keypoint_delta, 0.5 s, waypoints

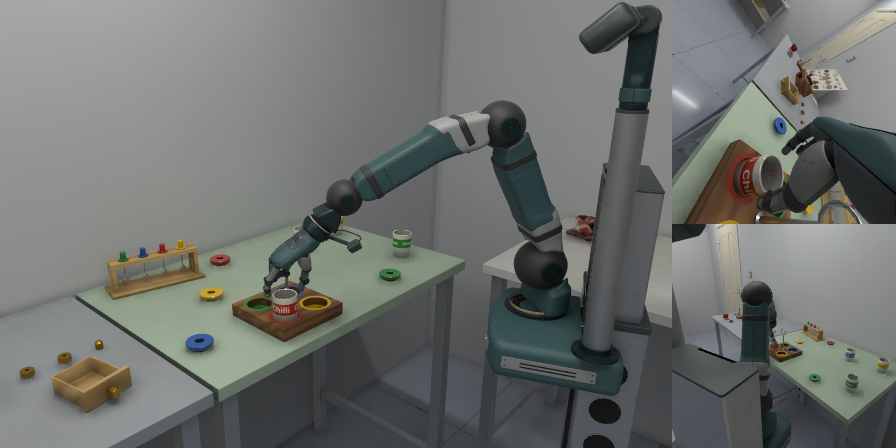R -113 517 1126, -18 95 25, -87 -4 -49, 42, tips 15 7 124, 15 84 126, 6 44 65. Base. Camera 614, 0 31 95, 100 0 0

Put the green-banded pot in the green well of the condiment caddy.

R530470530504500502496500498t500499500i500503500m500500509
